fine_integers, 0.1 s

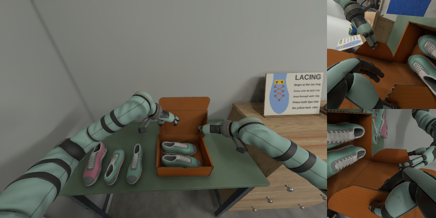R 541 -125 1013, 76 10 -64, -10 99 3, 0, tips 14 24 103, 17 35 101, 5 35 100. L 524 48 1039, 44 7 -90, -18 98 -2, 58, tips 13 -4 105, 18 -75 105, 3 -75 106. Base. Camera 142 11 1403, 80 12 -58, 13 -99 -2
54075,-12531,101252,-1035,22679,861,0,1364,2443,10297,1673,3510,10053,464,3547,10014,52385,4800,103889,-2481,26700,346,5837,1332,-403,10453,1771,-7488,10541,311,-7513,10551,0,0,0

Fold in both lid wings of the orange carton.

53832,-12440,101159,-1034,22551,880,0,1653,5084,9112,1377,1603,9020,458,2693,9828,52175,4796,103760,-2467,26657,357,5422,1331,-800,10453,1721,-7451,10540,316,-7492,10549,0,18,1
